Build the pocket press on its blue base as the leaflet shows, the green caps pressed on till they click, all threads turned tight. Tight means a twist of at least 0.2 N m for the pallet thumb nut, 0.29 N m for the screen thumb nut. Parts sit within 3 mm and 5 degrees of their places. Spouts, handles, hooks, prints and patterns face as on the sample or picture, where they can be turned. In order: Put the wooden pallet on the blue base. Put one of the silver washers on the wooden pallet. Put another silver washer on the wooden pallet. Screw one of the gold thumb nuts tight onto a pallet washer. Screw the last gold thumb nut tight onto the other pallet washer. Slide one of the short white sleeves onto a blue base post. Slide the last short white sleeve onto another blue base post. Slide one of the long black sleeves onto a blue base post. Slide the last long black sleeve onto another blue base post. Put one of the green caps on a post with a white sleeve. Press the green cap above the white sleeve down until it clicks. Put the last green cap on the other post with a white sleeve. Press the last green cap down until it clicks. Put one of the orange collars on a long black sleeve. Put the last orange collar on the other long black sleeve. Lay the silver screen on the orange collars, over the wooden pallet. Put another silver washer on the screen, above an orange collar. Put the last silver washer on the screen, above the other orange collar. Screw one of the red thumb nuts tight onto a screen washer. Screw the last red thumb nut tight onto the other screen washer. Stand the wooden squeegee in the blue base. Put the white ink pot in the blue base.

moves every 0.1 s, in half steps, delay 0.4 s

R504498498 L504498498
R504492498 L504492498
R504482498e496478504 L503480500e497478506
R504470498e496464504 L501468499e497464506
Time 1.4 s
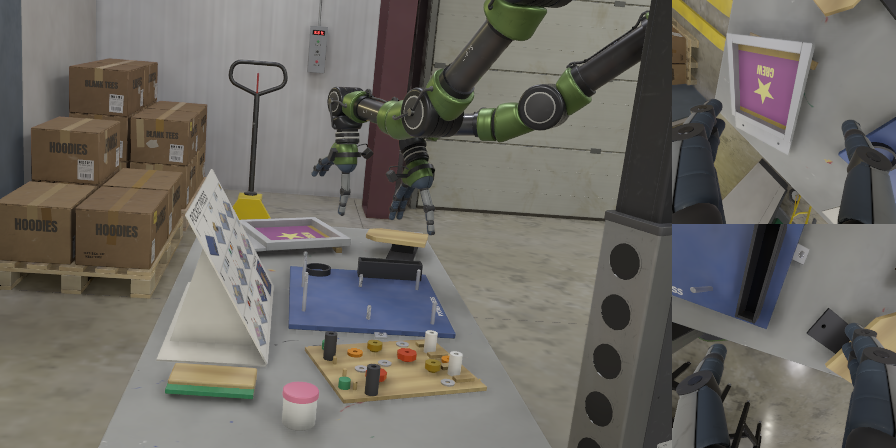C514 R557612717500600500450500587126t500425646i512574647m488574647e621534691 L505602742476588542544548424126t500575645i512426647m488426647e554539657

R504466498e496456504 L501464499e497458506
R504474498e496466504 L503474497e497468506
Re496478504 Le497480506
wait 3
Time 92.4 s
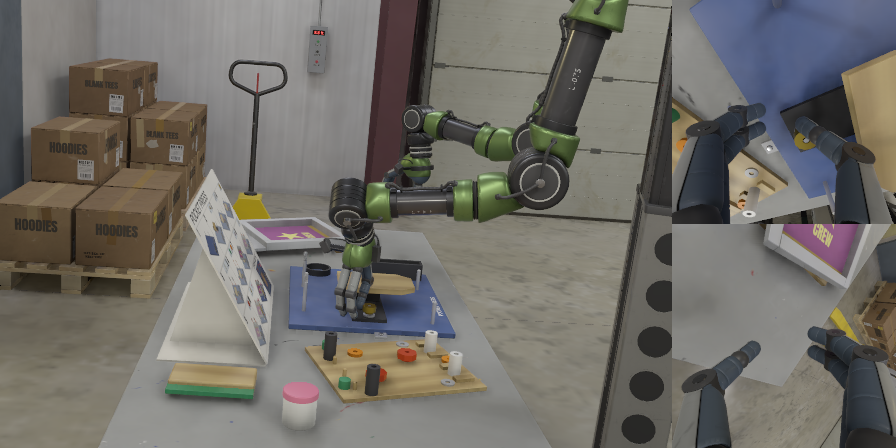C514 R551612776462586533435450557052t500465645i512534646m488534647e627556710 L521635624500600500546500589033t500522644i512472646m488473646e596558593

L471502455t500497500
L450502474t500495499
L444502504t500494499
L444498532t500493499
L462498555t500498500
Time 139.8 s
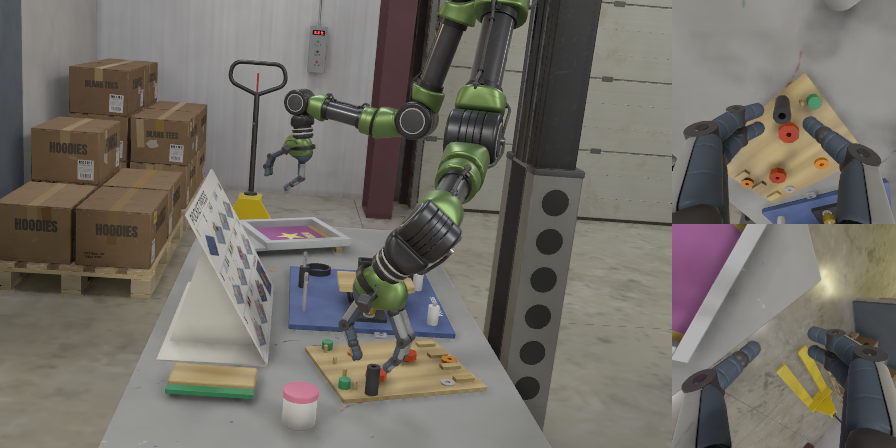C514 R468611815453586519420449532052t500465645i512534646m488534647e560556779 L526629546500600500411500546041t500529645i512470646m488471646e568545615

Lt500495500i500504500m500504500
L501502501t500495500i500504500m500504500
Lt500495500i500504500m500504500
Lt500495500i500504500m500504500
Lt500495500i500504500m500504500
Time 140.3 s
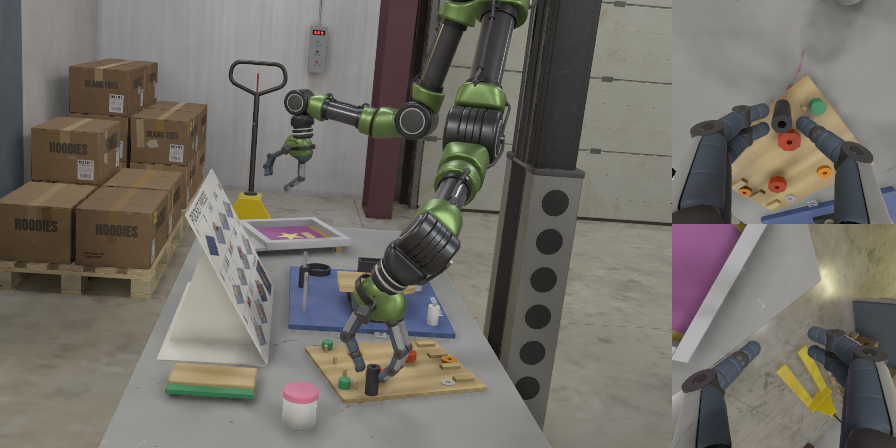C514 R468611815453586519420449532052t500465645i512534646m488534647e560556779 L526633545500600500411500546028t500522645i512476646m488477646e568544613

Lt500495500i500504500m500504500
Lt500501500i500504500m500504500
Lt500498499i500501500m500501500
Lt500494498i500503499m500503499
L502490504t500490496i500504498m500504498
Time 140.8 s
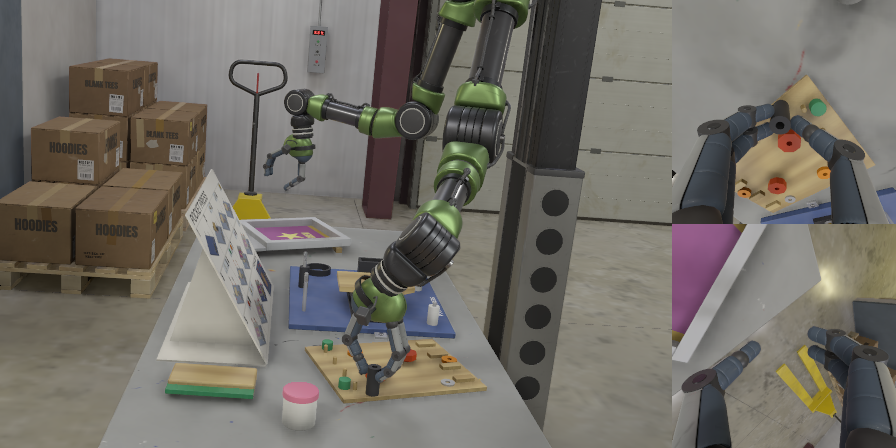C514 R468611815453586519420449532052t500465645i512534646m488534647e560556779 L526633545500600500411500546016t500515646i512481646m488483646e568543612

L499482510i500505498m500505498
L492466528t500492497i500508498m500506498
L484452554
L472448587
L464450615i500508497
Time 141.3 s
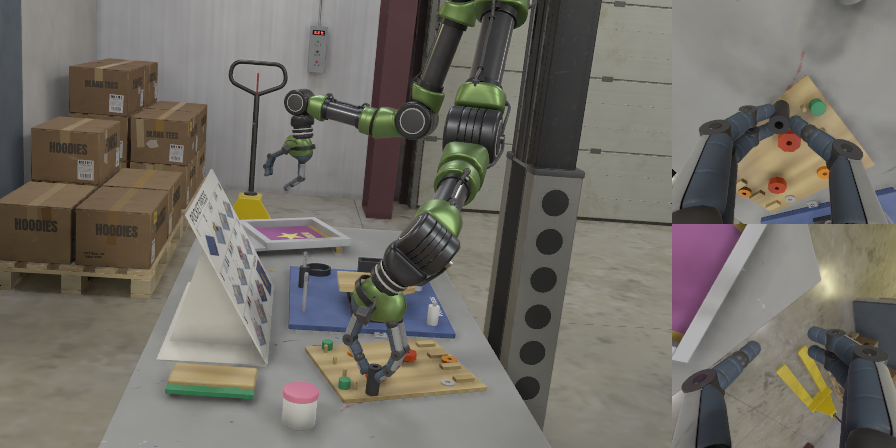C514 R468611815453586519420449532052t500465645i512534646m488534647e560556779 L525633545500600500411500546013t500513645i512482646m488484646e568543612

L458456634
L455460642
L455464645
L454466647
L454466644
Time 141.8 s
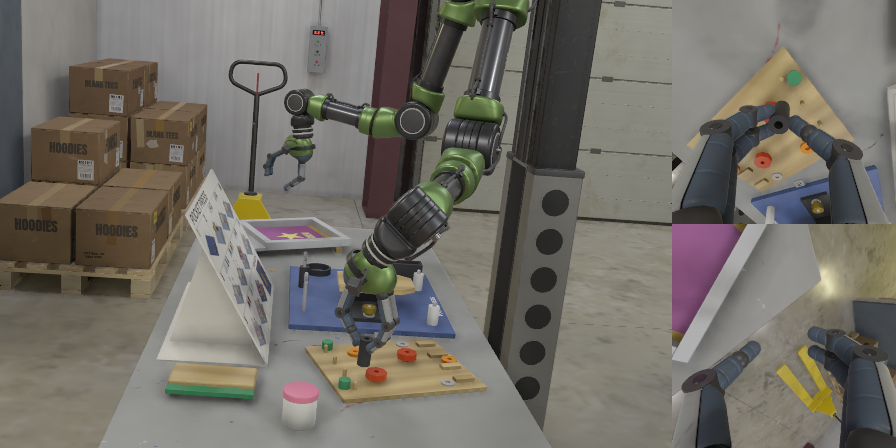C514 R468611815453586519420449532052t500465645i512534646m488534647e560556779 L521625559500600500411501546012t500513645i512482647m488484646e570551626

L454466644
L454466644
L454466644
L454466644
L455466642
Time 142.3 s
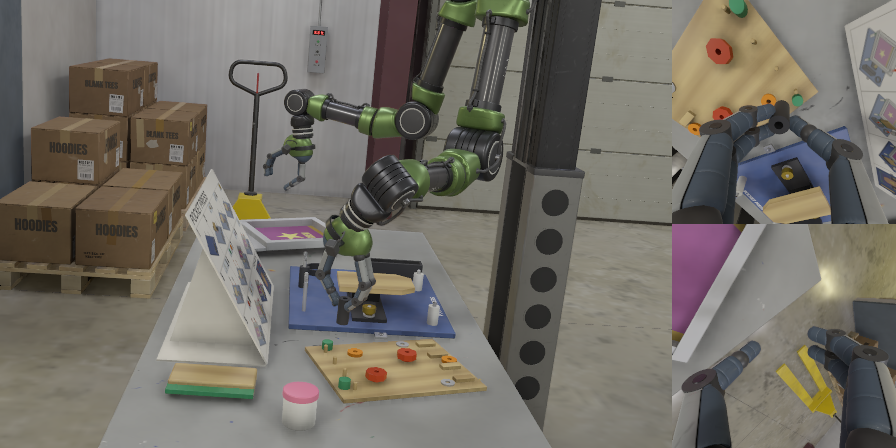C514 R468611815453586519420449532052t500465645i512534646m488534647e560556779 L512618587501600499411501546012t500513645i512482646m488485646e576557648

L455466640
L456468635
L463472614
L474480588
L484486554
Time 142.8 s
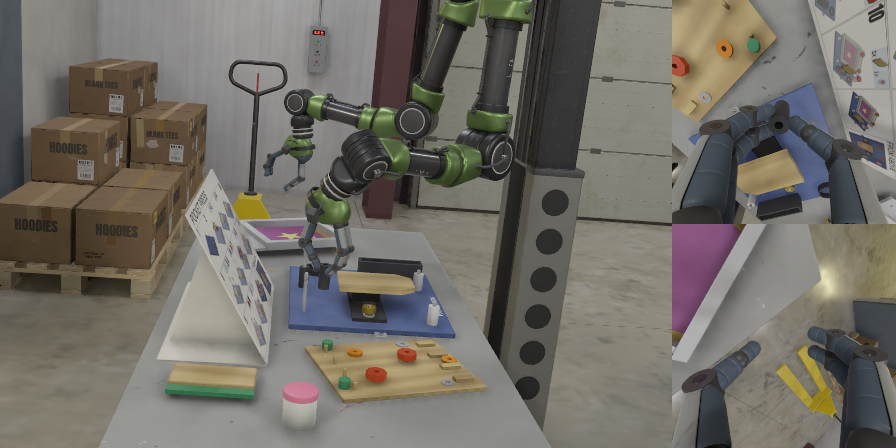C514 R468611815453586519420449532052t500465645i512534646m488534647e560556779 L502611614501600499411501546012t500513645i512482646m488485646e584559660

hold
hold
hold
hold
hold
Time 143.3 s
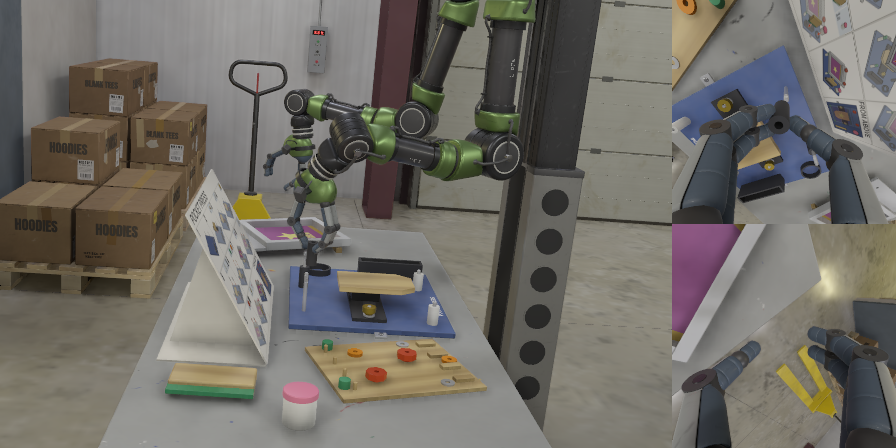C514 R468611815453586519420449532052t500465645i512534646m488534647e560556779 L496607633501600500411501546012t500513645i512482646m488485646e589559663

hold
L503500497
hold
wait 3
L500504497
L497508497497500500500
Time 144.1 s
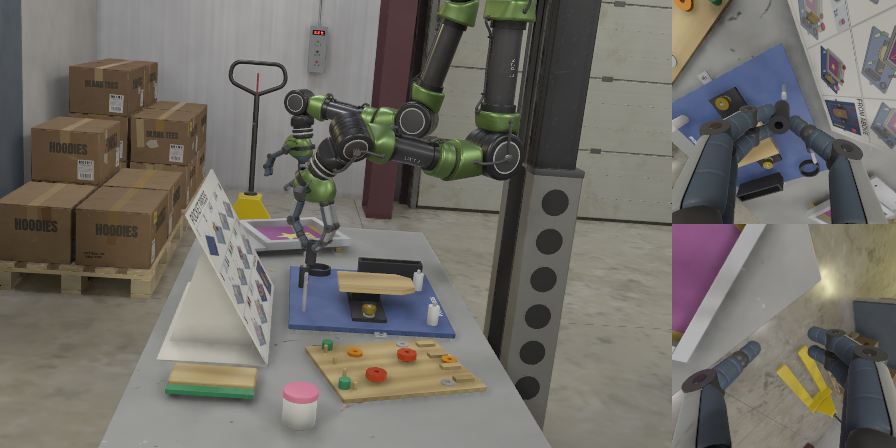C514 R468611815453586519420449532052t500465645i512534646m488534647e560556779 L496607634500600500411500546012t500513645i512482646m488485646e589559663

L493516496494500497500
L491522495494500494500
L491526495494500494500
L494528494
L497534497
L501542499t500494498i500508497
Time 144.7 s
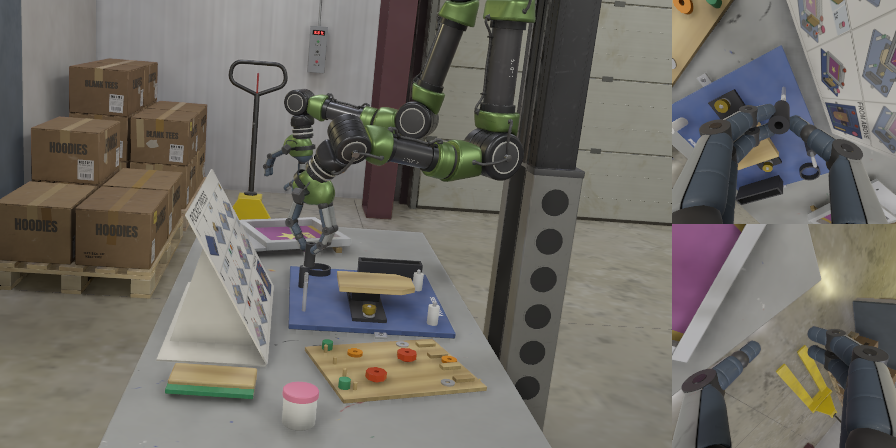C514 R468611815453586519420449532052t500465645i512534646m488534647e560556779 L495609633501600498411502546012t500513645i512482646m488485646e588559663

L503552500
L503560500
L503566500
L503568500
L503562500
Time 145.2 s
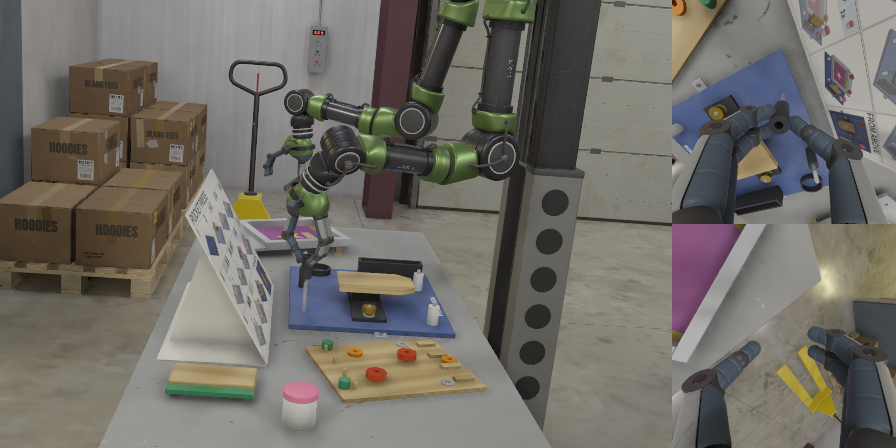C514 R468611815453586519420449532052t500465645i512534646m488534647e560556779 L494615633503600496411504546012t500513645i512483646m488485646e587559662

L503556500
L503542500
L503528500
hold
hold
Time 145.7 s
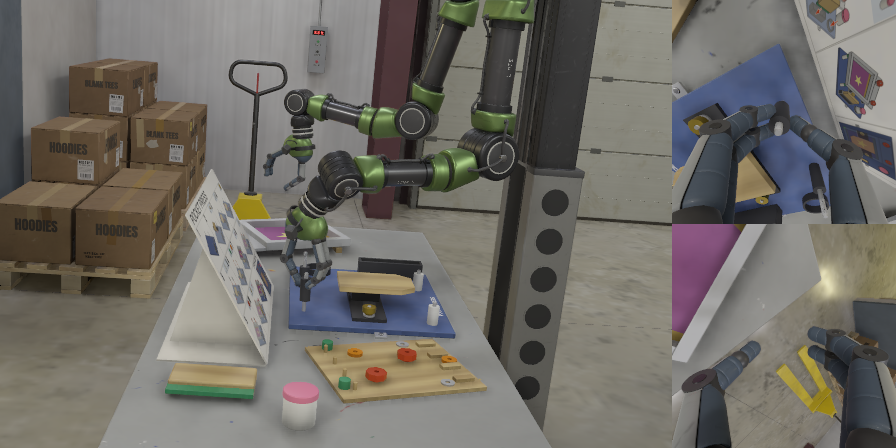C514 R468611815453586519420449532052t500465645i512534646m488534647e560556779 L494628633503600496411505546012t500513645i512483646m488485646e586559662

hold
L500500500
hold
hold
Lt500495498i500506498m500503499
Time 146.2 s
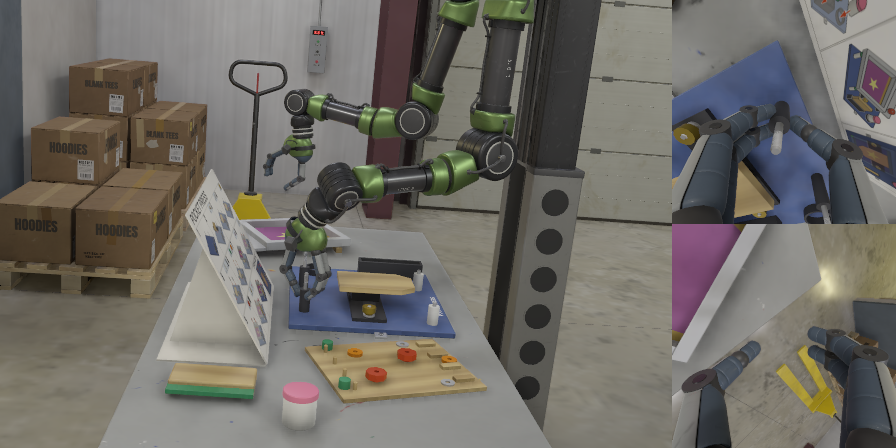C514 R468611815453586519420449532052t500465645i512534646m488534647e560556779 L494633633503600496411504546012t500513645i512483646m488485646e585559661

L503498500t500498500i500502500m500501500
L503496500t500501500i500499500m500499500
L503494500t500502500i500498500m500498500
L501490499t500503500i500497500m500496500
L501480499t500504500i500496500m500495500
L501464499t500514500i500487500m500488500
L503446500t500516500i500486500m500487500
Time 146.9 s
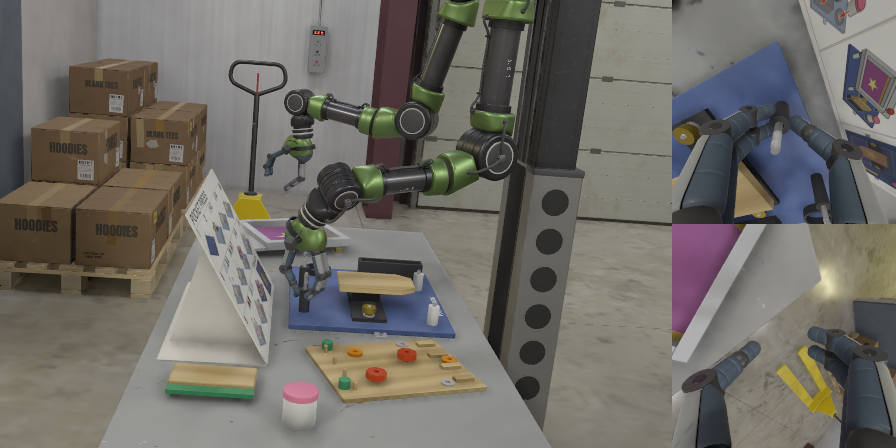C514 R468611815453586519420449532052t500465645i512534646m488534647e560556779 L494632633503600496411504546014t500514646i512482646m488485646e585559661

L504434496500498500500i500491500m500489500
L507434484500494500500t500507500
L515454459501486501500
L524480429501476501500
L532508400501466501500
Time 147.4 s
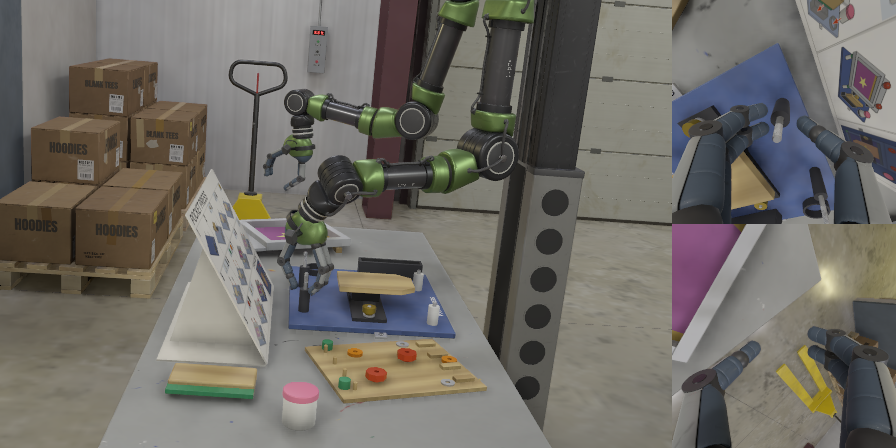C514 R468611815453586519420449532052t500465645i512534646m488534647e560556779 L494628632503600496411504546037t500526646i512471646m488474646e586559662

L537528380503460503500
L539540369503456503500
L542544363502454504500
L544544365500454503500
L542542372500456503500
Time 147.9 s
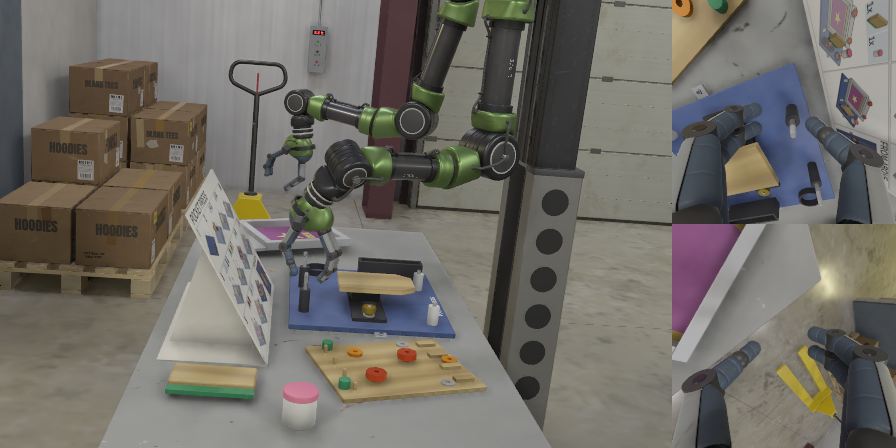C514 R468611815453586519420449532052t500465645i512534646m488534647e560556779 L497620624503600497407503537048t500533646i512468646m488468646e586559662

L534536392500464503500
L526526417499472501500
L517516450
hold
hold
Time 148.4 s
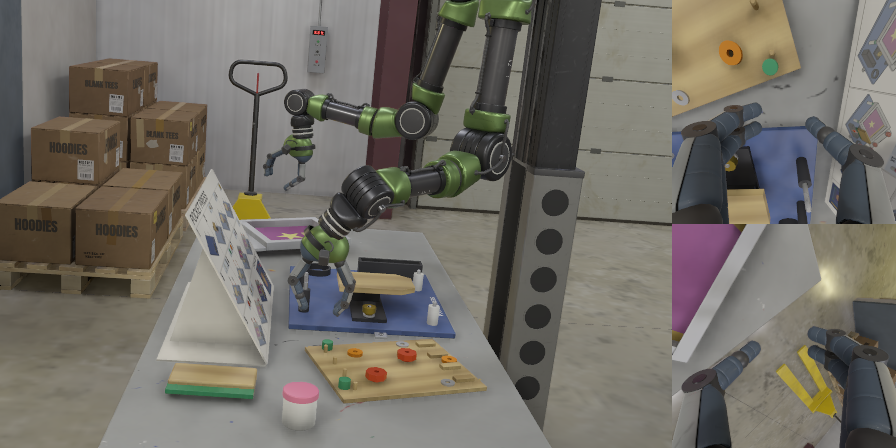C514 R468611815453586519420449532052t500465645i512534646m488534647e560556779 L504628598501600500400501508048t500533646i512468646m488468646e581559658

hold
L503500500499500501500
hold
hold
hold
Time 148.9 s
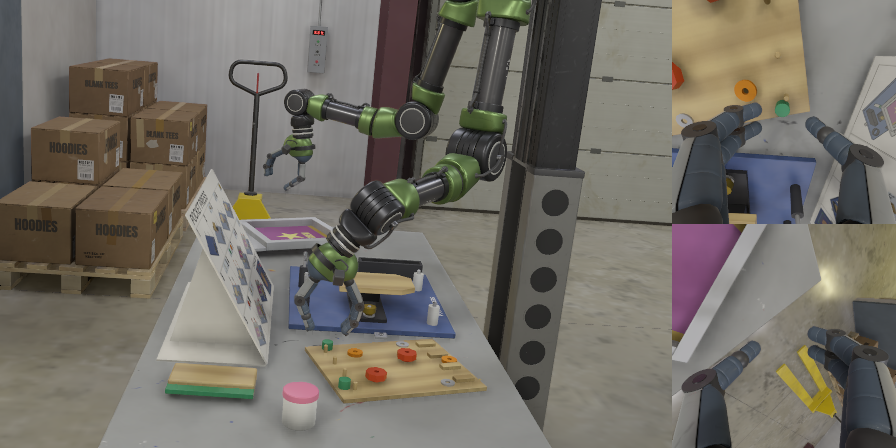C514 R468611815453586519420449532052t500465645i512534646m488534647e560556779 L507632587500600500400500495048t500533646i512468646m488468646e578558654

L501508501t500496500i500504500m500504500
L501520501t500495500i500505500m500505500
L500528500t500495500
L500528500501500499500t500495500i500505500m500505500
L500526500t500495500i500505500m500505500
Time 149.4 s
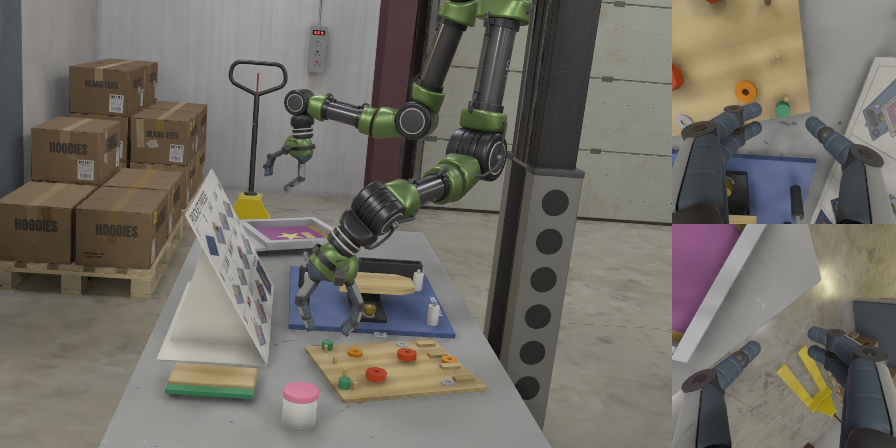C514 R468611815453586519420449532052t500465645i512534646m488534647e560556779 L507632587500600499400500495048t500533646i512468646m488468646e579558654

L500522500t500495500i500505500
L503518500t500495500i500505500m500505500
L503514500t500495500i500505500m500504500
Lt500495500i500505500m500504500
Lt500495500i500505500m500504500
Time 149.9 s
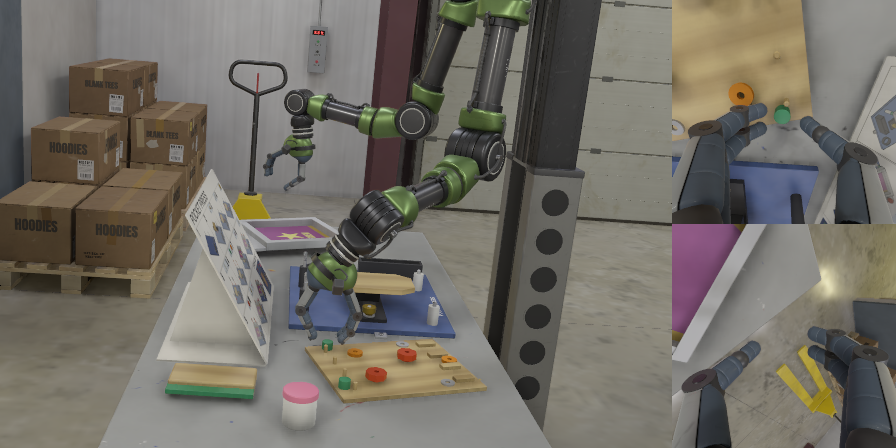C514 R468611815453586519420449532052t500465645i512534646m488534647e560556779 L507637587500600500400500495035t500526646i512474646m488474646e578558653

Lt500495500i500505500m500504500
Lt500495500i500505500m500504500
Lt500495500i500505500m500504500
Lt500497500i500505500m500504500
Lt500500499i500499500m500505500
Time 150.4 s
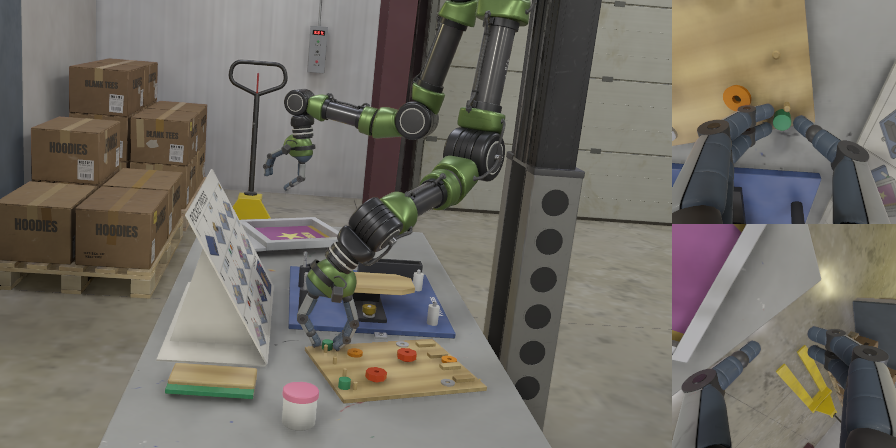C514 R468611815453586519420449532052t500465645i512534646m488534647e560556779 L507640587500600500400500495021t500518646i512481646m488480646e577558652

Lt500497499i500502499m500501500
L501498501t500493497i500504498m500502499
L500492503t500493498
L502484507500504500500
L501472525500518500500t500496499m500504499
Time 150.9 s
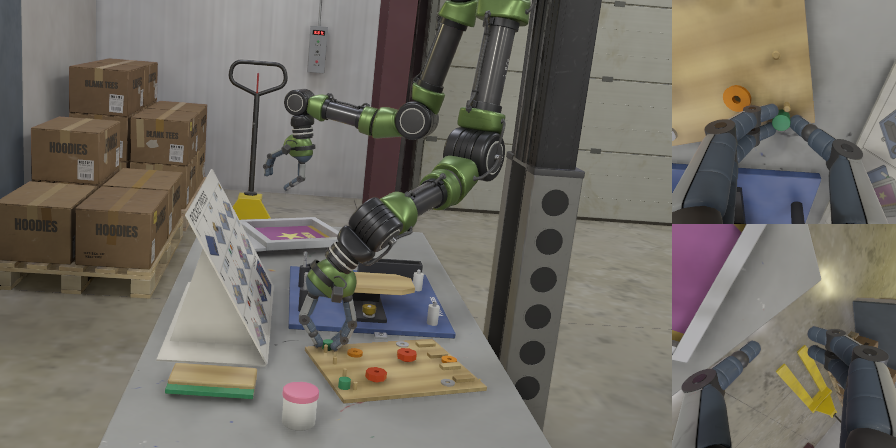C514 R468611815453586519420449532052t500465645i512534646m488534647e560556779 L507640587500600500400500495013t500515646i512485647m488485647e577558652

L498462548501536501500
L498458578501558501500
L497460599501574501500
L498462612500584500500t500495498i500505498m500504498
L501464617500588500500t500494498
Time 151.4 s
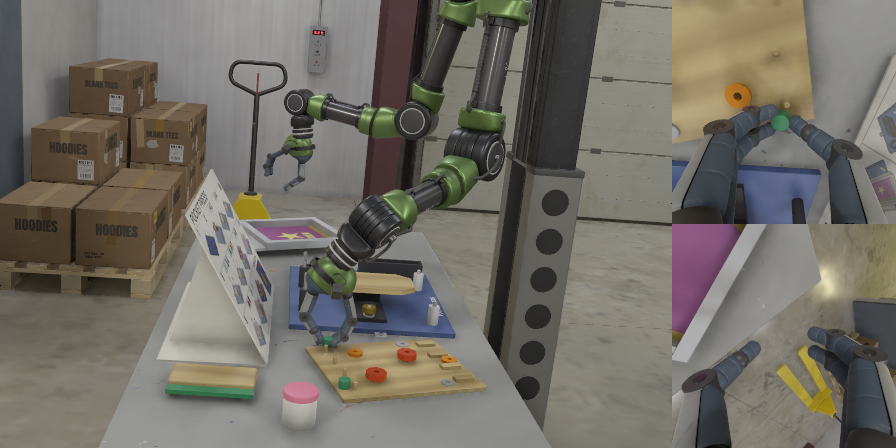C514 R468611815453586519420449532052t500465645i512534646m488534647e560556779 L507638588500600500400500498012t500513645i512485647m488484647e578558653

L504464620501590501500t500493497i500506498m500505498
L508466621503592500500
L514466621503592500500
L520470624503592500500t500494498
L528472624503590500500
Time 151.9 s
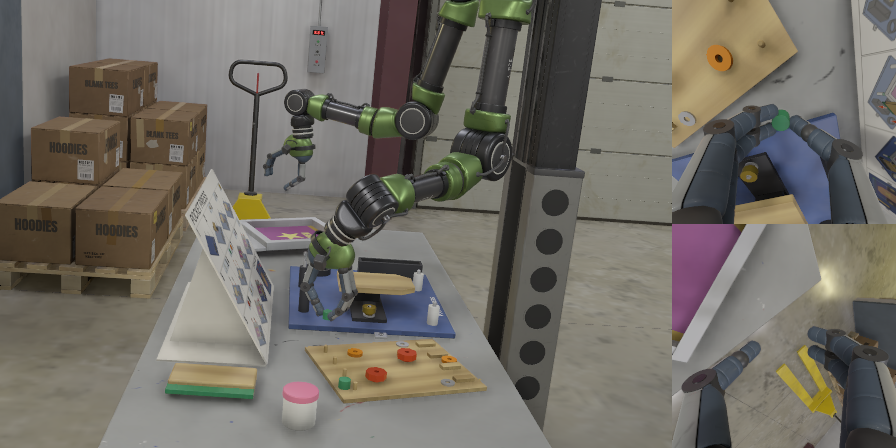C514 R468611815453586519420449532052t500465645i512534646m488534647e560556779 L506631606500600499409500543011t500513646i512485646m488485646e582559659

L538478625503590500500
L552484625501590499500
L566492624501588499500
L583496621501586499500
L596498617503580500500
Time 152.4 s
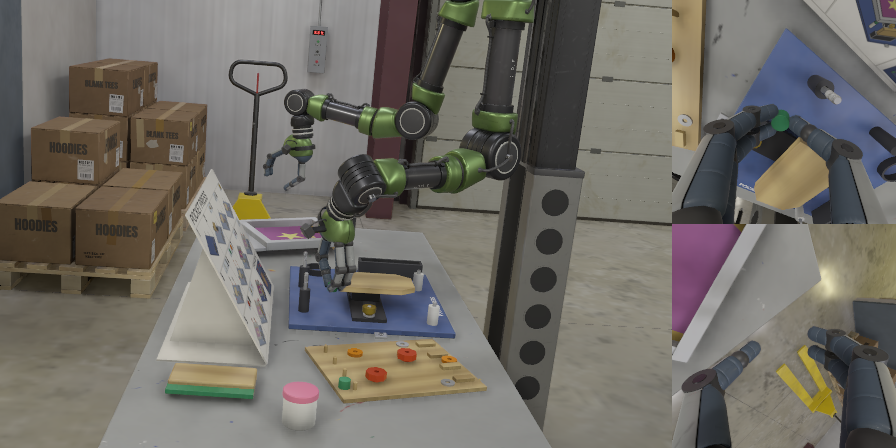C514 R468611815453586519420449532052t500465645i512534646m488534647e560556779 L509624630500600500450500587011t500513645i512485646m488485646e588559664

L609498606503574500500
L617498598503566500500
L624498591501558499500
L628500583501552499500
L632500576500548500500t500495499i500505499m500504499
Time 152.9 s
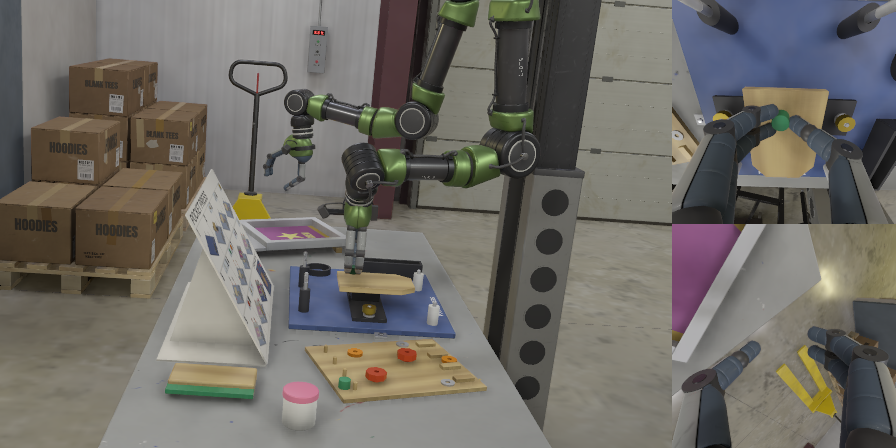C514 R468611815453586519420449532052t500465645i512534646m488534647e560556779 L521622654500600499507501600011t500513645i512485646m488485646e600557667

L629500568501544501500t500494498m500505498
L610498556503536500500t500495498m500504498
L584498539501526499500m500505498
L551498524m500504499
Lt500496499i500504499m500503499
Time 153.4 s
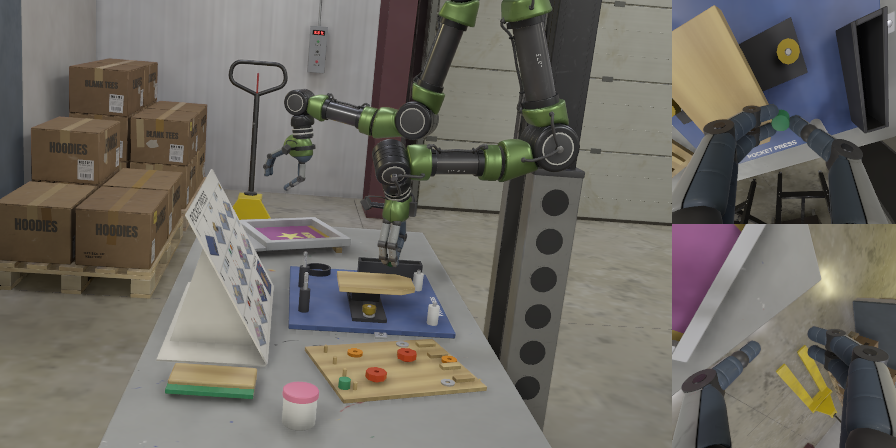C514 R468611815453586519420449532052t500465645i512534646m488534647e560556779 L545622672500600499545500589011t500513645i512485646m488485646e621551665

hold
hold
hold
hold
L501504501501500501500
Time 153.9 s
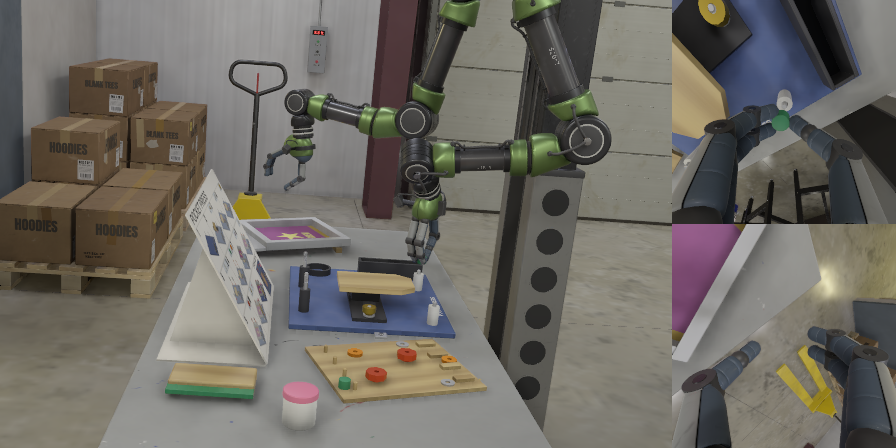C514 R468611815453586519420449532052t500465645i512534646m488534647e560556779 L560622680500600500560500580011t500513645i512485647m488485646e632546655

L500508503502500504500
L499516504
L497520506500500506500
L496522504500500506500
L497522503
L499520501
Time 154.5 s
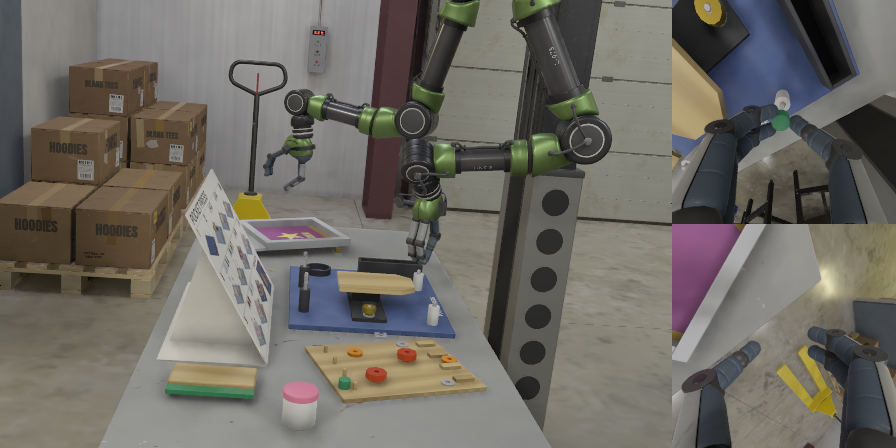C514 R468611815453586519420449532052t500465645i512534646m488534647e560556779 L560623680500600500560500580012t500514646i512485647m488485646e632545654

L501516501
L501512501
L501510501
hold
hold
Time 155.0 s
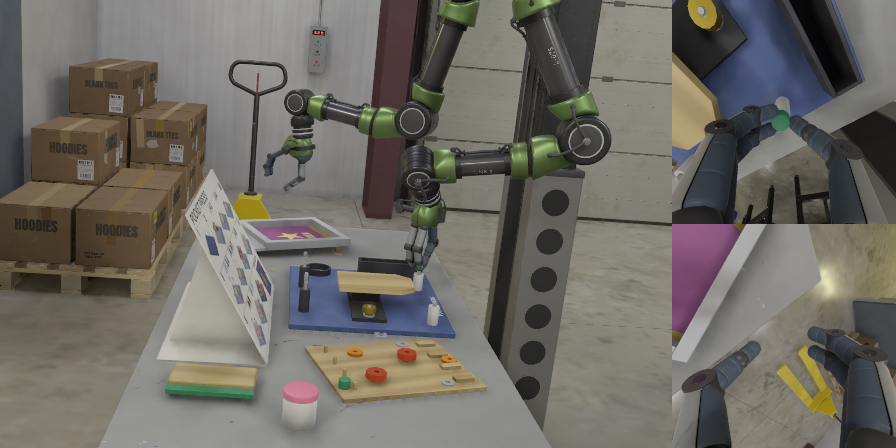C514 R468611815453586519420449532052t500465645i512534646m488534647e560556779 L559627681497600500560501580012t500514646i512485647m488485646e632546653

hold
hold
L501498499t500498499i500502499m500502499
Lt500501500i500501500m500501500
L501496499t500502500i500498500m500499500
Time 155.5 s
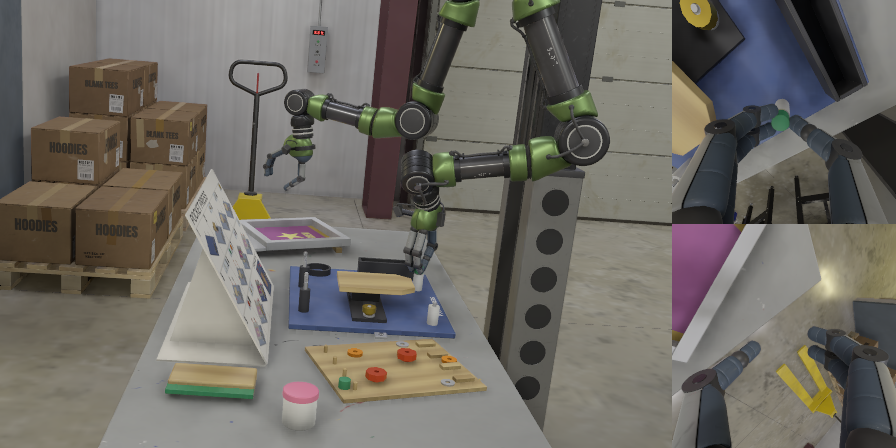C514 R468611815453586519420449532052t500465645i512534646m488534647e560556779 L559629681497600500560502580012t500513646i512485647m488484646e631546653

Lt500503500i500497500m500497500
L503496500t500503500i500496500m500495500
Lt500507500i500494500m500493500
L503492500i500496499m500496500
L501486499m500499500
L498476496
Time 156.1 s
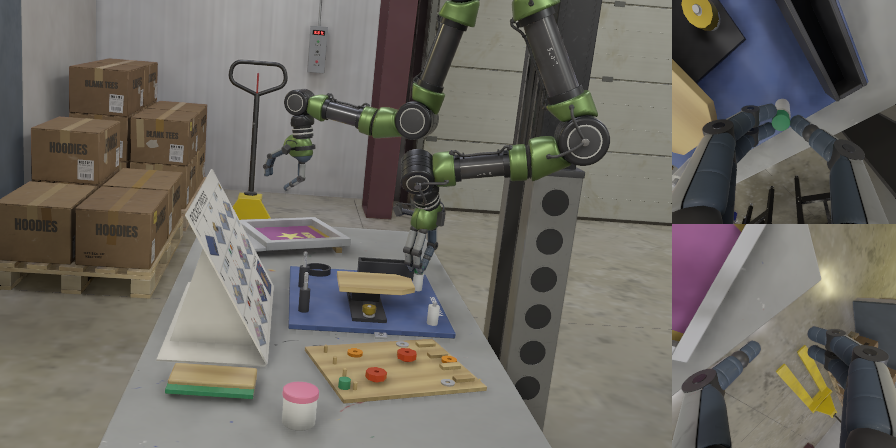C514 R468611815453586519420449532052t500465645i512534646m488534647e560556779 L559628681497600500560502580016t500516646i512483647m488483646e631546653

L496470490
L488472480500500497500
L482482472
L481492471500502494500
L484500473
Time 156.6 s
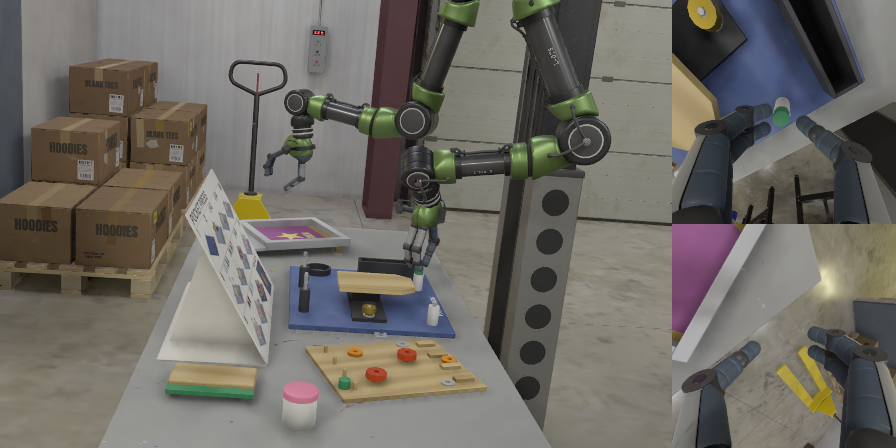C514 R468611815453586519420449532052t500465645i512534646m488534647e560556779 L559626681497600500560501580027t500522646i512479646m488479646e632546653

L490506482
L496510490
L500516497
L501520499
L501522499
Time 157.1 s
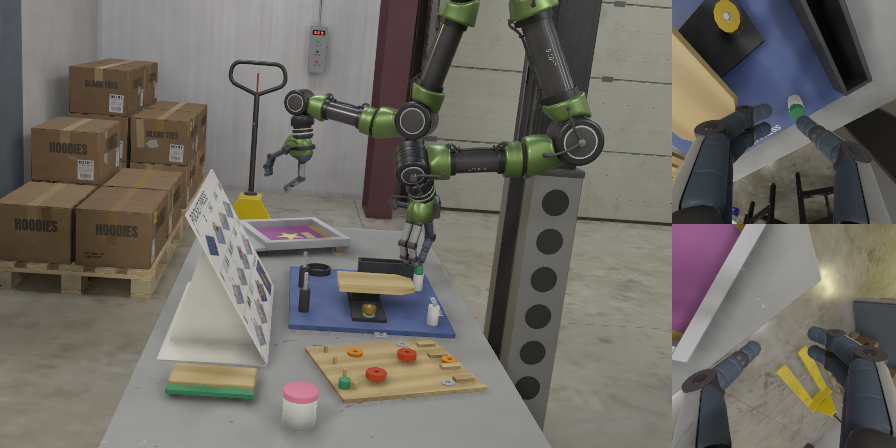C514 R468611815453586519420449532052t500465645i512534646m488534647e560556779 L556623676500600501561500579027t500523646i512479646m488479646e630547660

L501522499
L501528499
L500530497
L498528496
hold
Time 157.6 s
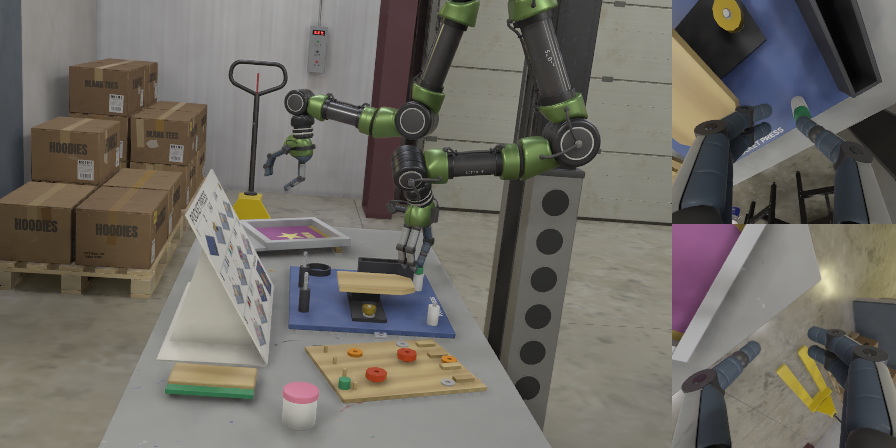C514 R468611815453586519420449532052t500465645i512534646m488534647e560556779 L556626676500600501561499579026t500522645i512479646m488479646e628548661

Lt500504503
L497526494
Lt500505504
hold
Lt500513504i500494500m500494500
L498520496t500520504i500489500m500489500
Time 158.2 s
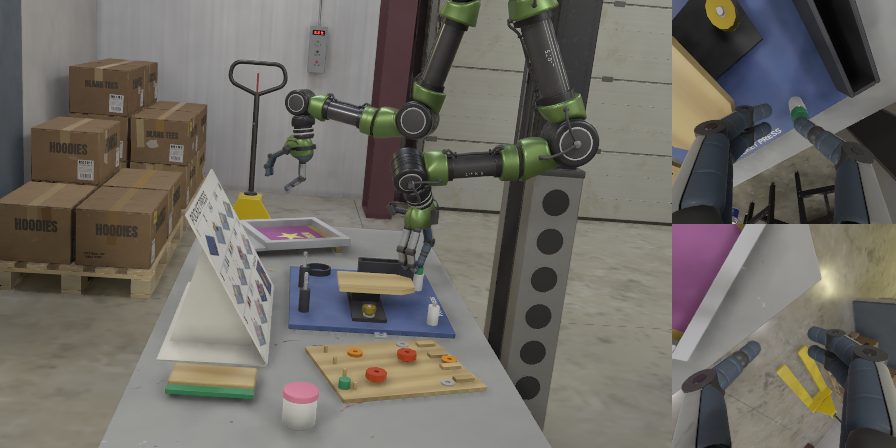C514 R468611816453586519420449532052t500465645i512534646m488534647e560556779 L556626676501600502561497579024t500520643i512479646m488479646e627548662

L497510494t500523504
L494496494496500507500t500524504
L488484492499504513500t500524504
L468474478499516524500t500522502
L443470462499528535500t500507500
L414472443495540543500t500492498
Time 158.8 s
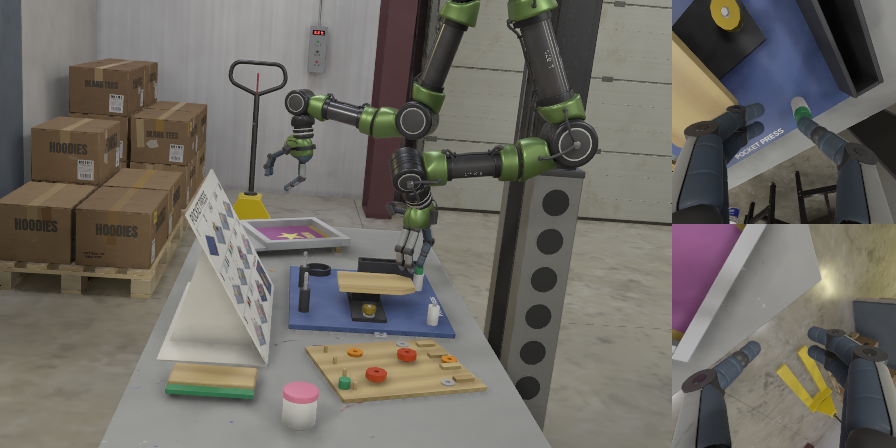C514 R468611815453586519420449532052t500465645i512534646m488534647e560556779 L555626675501600502561498579038t500525644i512469646m488469646e627549662

L395480427488548547500t500487498
L382486418478554543500t500489499
L379488412471554539500
L382490409464556532500
L385490406460554528500
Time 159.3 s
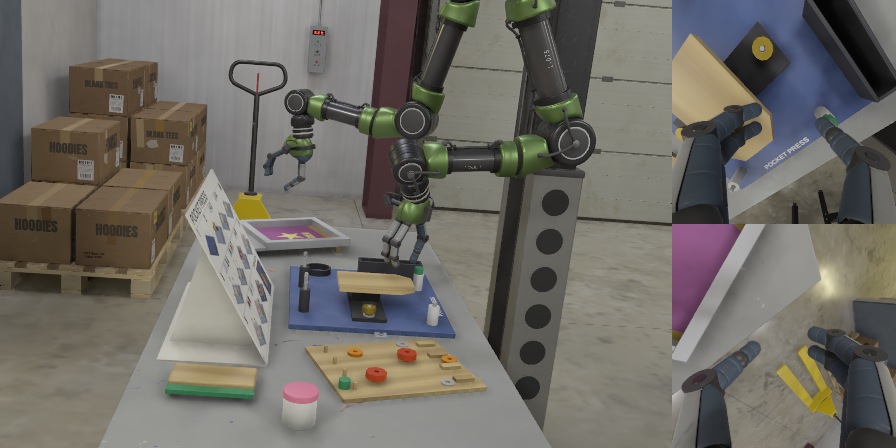C514 R468611815453586519420449532052t500465645i512534646m488534647e560556779 L545622669483598503571511569057t500541646i512468646m488468646e627549666

L390492401455556521500
L396492395451556514500
L404494386449556507500
L414496379446558501500
L425502370446558493500
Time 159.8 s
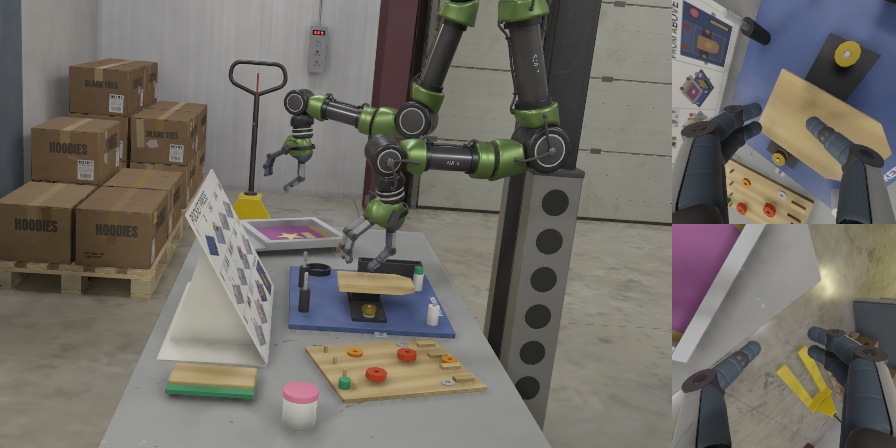C514 R468611815453586519420449532052t500465645i512534646m488534647e560556779 L521620652459591495585540534049t500533646i512468646m488468646e614554668

L439508364445558486500
L456516358447558477500
L473522355450558471500
L490526352457558464500
L502526350462556461500
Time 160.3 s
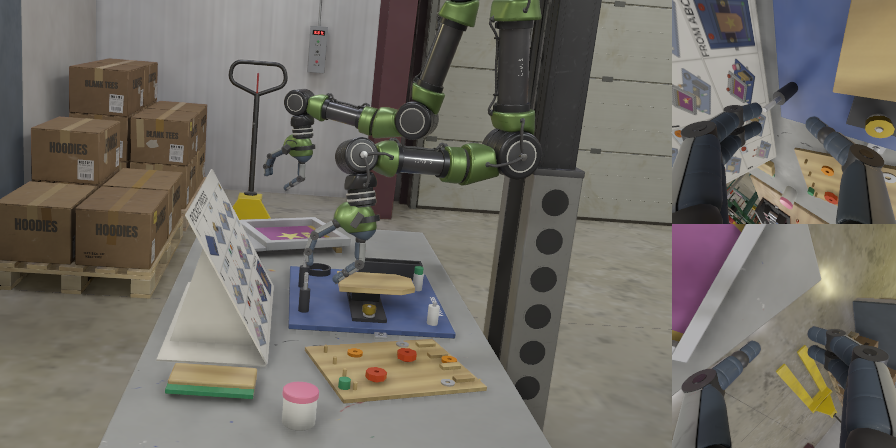C514 R468611815453586519420449532052t500465645i512534646m488534647e560556779 L503619629452586483587546485049t500533646i512468646m488468646e599558665

L516526350471554458500
L526526351476554455500
L536526352483554454500
L543524353490554455500
L550524355499554455500
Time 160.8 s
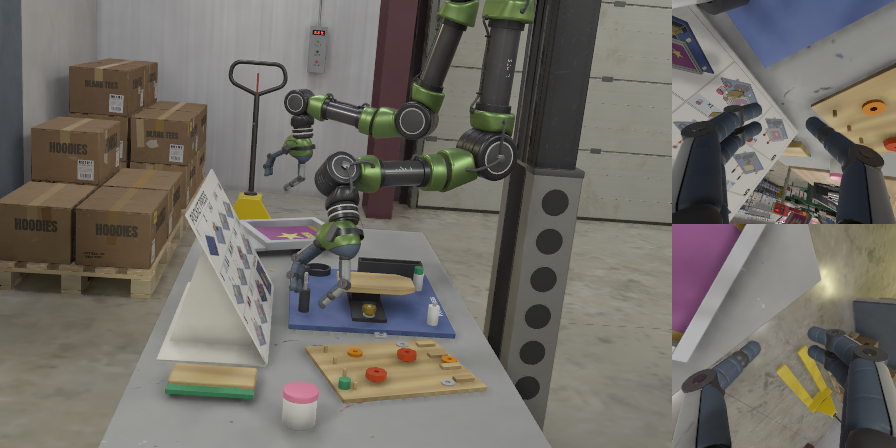C514 R468611815453586519420449532052t500465645i512534646m488534647e560556779 L498624601461588474579518442049t500533646i512468646m488468646e585559661

L555522356508554457500
L556522357517554459500
L556520363526552461500
L548514386528544468500
L539510416523534475500
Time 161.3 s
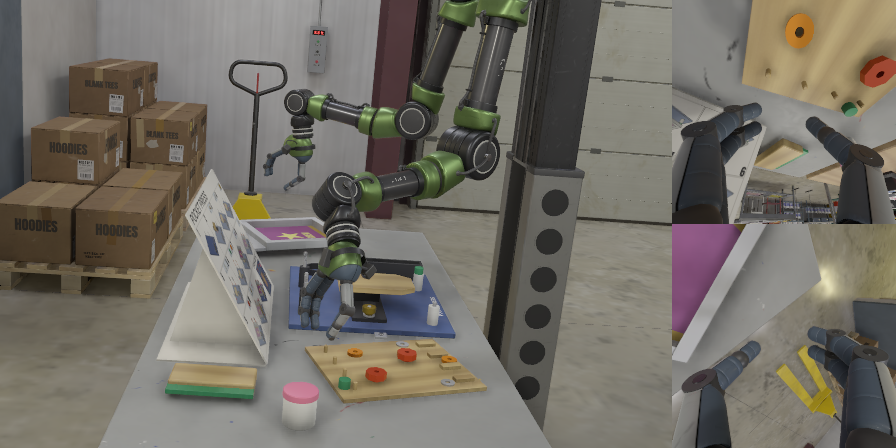C514 R468611815453586519420449532052t500465645i512534646m488534647e560556779 L505629572479595478554493416049t500533646i512468646m488468646e574558653

L524504451515520484500
L514500477508510491500
hold
hold
hold
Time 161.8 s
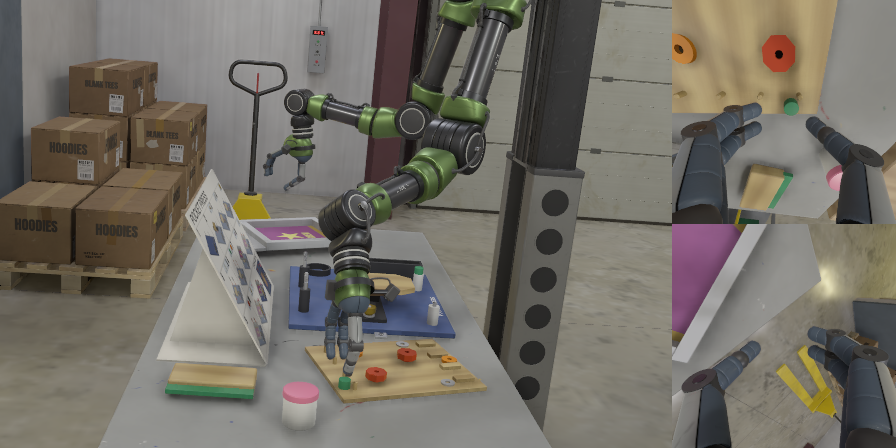C514 R468611815453586519420449532052t500465645i512534646m488534647e560556779 L514633550498600498524498403049t500533646i512468646m488468646e563552635

hold
hold
hold
hold
L502500504
hold
